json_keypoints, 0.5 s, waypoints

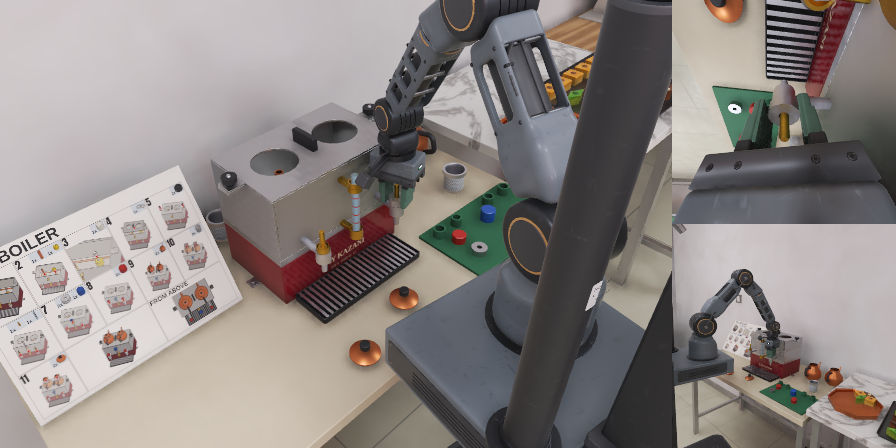R 469 -56 898, 0 -1 -100, 91 42 0, 34. Base. Camera -268 540 1604, 66 -40 -63, -55 -83 -5
{"arm": {"points": [469.0, -55.5, 1018.5, 444.5, -67.6, 898.6, 493.3, -44.9, 898.4]}, "base": [0.0, 0.0, 0.000]}

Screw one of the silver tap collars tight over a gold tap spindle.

{"arm": {"points": [468.3, -55.5, 1018.5, 460.3, -50.6, 898.4, 477.0, -61.7, 898.5]}}
